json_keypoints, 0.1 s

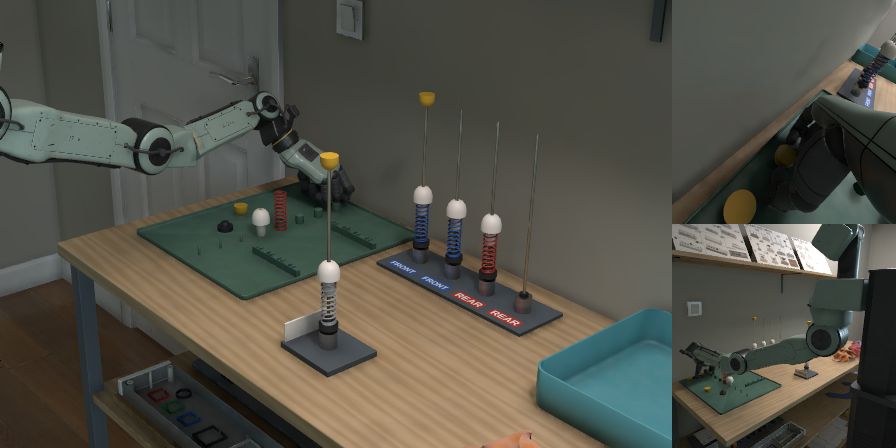R 898 29 9, 27 7 -96, 27 -96 1, 23, tips 22 27 129, 22 86 130, 8 52 90, -13 48 79. Base. Camera -579 -1685 947, 60 69 -40, 75 -66 1
{"arm": {"points": [865.6, 20.1, 124.5, 892.0, 49.4, 9.1, 903.8, 7.9, 9.3], "thumb": [22.1, 26.8, 129.0], "index": [22.4, 85.6, 130.2], "middle": [7.9, 52.5, 89.9], "ring": [-13.1, 48.4, 79.5]}, "base": [0.0, 0.0, 0.000]}

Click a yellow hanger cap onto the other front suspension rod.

{"arm": {"points": [865.7, 19.9, 123.4, 893.0, 46.1, 8.1, 902.8, 11.4, 8.2], "thumb": [22.1, 31.9, 128.5], "index": [22.4, 80.6, 130.2], "middle": [7.2, 52.4, 89.8], "ring": [-13.1, 48.4, 79.6]}}
